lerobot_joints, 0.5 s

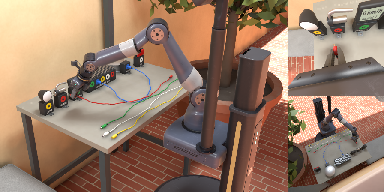R joints -33 40 72 -17 41 31, 601 302 102, 49 10 -86, 20 -98 0, 13. Torso joints 396. Base. Camera -562 1315 886, 52 -72 -46, -81 -59 1
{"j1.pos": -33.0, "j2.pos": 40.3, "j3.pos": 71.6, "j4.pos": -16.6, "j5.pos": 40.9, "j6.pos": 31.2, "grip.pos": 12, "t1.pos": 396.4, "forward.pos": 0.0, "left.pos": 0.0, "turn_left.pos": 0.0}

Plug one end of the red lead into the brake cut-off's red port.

{"j1.pos": -32.0, "j2.pos": 47.0, "j3.pos": 60.7, "j4.pos": -20.8, "j5.pos": 47.6, "j6.pos": 42.0, "grip.pos": 0, "t1.pos": 396.4, "forward.pos": 0.0, "left.pos": 0.0, "turn_left.pos": 0.0}
